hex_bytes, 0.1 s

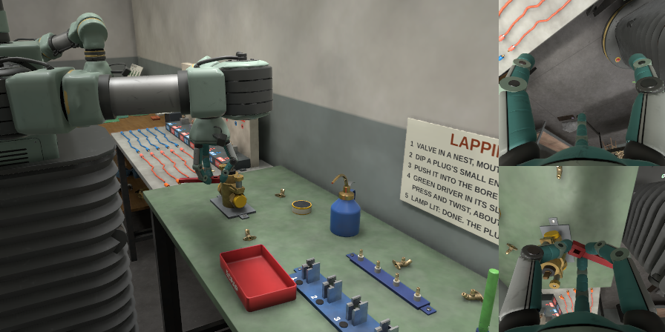R -99 352 952, 0 100 0, -99 0 13, 20, tips 0 -25 146, 12 7 146, -13 8 146. L -462 247 1294, 0 100 0, 43 0 -90, 142, tips 0 82 147, 71 -41 147, -71 -41 147. Base. Camera 468, -1 32 95, 100 3 0

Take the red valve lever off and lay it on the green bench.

8348028E97FC803927F7A800800800800800800800800800800800800800800800000800800800800800800800800800800800800
